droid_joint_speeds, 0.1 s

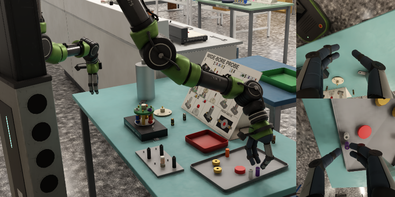R joints 28 18 49 -44 -62 -86, 466 -501 818, 0 0 -100, 20 98 1, 19, tips 0 -19 145, 12 17 147, -12 17 147. L joints 25 -15 99 -21 -48 -146, 373 391 886, 0 0 -100, 64 77 0, 30, tips 0 24 145, 12 -23 146, -12 -22 146. Torso joints 816. Base. Camera -549 -1254 1511, 56 75 -34, 79 -61 -5

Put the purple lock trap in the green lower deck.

[0.00, 0.12, -0.32, -0.09, 0.15, 0.17, 0.85, 0.000, 0.000, 0.000, 0.000, 0.000, 0.000, 0.000, 0.000, 0.000, 0.00, 0.00, 0.00, 0.00, 0.00, 0.00, 0.76, 0.000, 0.000, 0.000, 0.000, 0.000, 0.000, 0.000, 0.000, 0.000, 0.000, 0.000, 0.000, 0.00]
